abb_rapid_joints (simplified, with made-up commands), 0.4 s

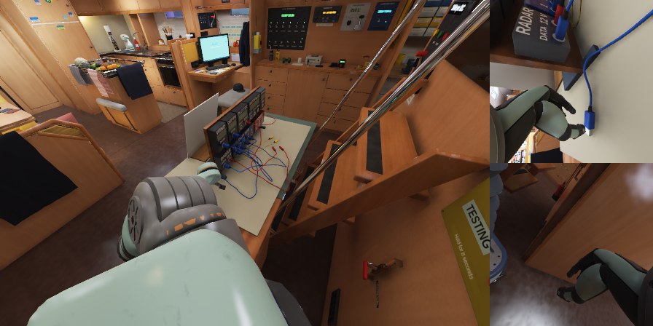R joints -27 31 -24 73 5 2 19, 132 -339 589, 0 0 -100, 99 17 0, 13, tips 13 22 105, 13 57 105, 6 37 62. L joints -32 24 34 114 25 -99 61, 80 632 871, -46 20 -86, -40 -92 0, 13, tips 12 -21 105, 13 -58 105, 5 -37 62. Torso joints 333. Base. Head 62 42. Camera 51 74 1469, 32 66 -68, 88 -47 -4
T_ROB_R: MoveAbsJ [-26.8,30.8,-24.5,73.2,4.7,1.9,18.6], v10, fine, tool0;
T_ROB_R: g_MoveTo 12.8;
T_ROB_R: Set_thumb [12.6,21.6,104.6];
T_ROB_R: Set_index [12.8,57.1,105.1];
T_ROB_R: Set_middle [5.7,36.7,61.8];
T_ROB_L: MoveAbsJ [-32.2,24.2,34.4,114.3,24.9,-99.0,61.1], v10, fine, tool0;
T_ROB_L: g_MoveTo 13.2;
T_ROB_L: Set_thumb [12.4,-21.3,104.6];
T_ROB_L: Set_index [12.9,-57.6,105.0];
T_ROB_L: Set_middle [5.4,-36.7,62.0];
Set_torso [333.2];
Set_base [0.0,0.0,0.0];
Set_head [62.1,41.9];

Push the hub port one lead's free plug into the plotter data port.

T_ROB_R: MoveAbsJ [-26.8,30.8,-24.5,73.1,4.6,1.9,18.6], v10, fine, tool0;
T_ROB_R: Set_thumb [12.5,20.9,104.6];
T_ROB_R: Set_index [12.5,57.3,105.6];
T_ROB_R: Set_middle [5.6,36.7,61.9];
T_ROB_L: MoveAbsJ [-27.9,24.5,29.8,112.0,17.3,-108.2,61.9], v50, fine, tool0;
T_ROB_L: g_MoveTo 12.8;
T_ROB_L: Set_thumb [12.9,-20.7,104.6];
T_ROB_L: Set_index [12.8,-57.4,104.9];
T_ROB_L: Set_middle [5.4,-36.9,62.1];
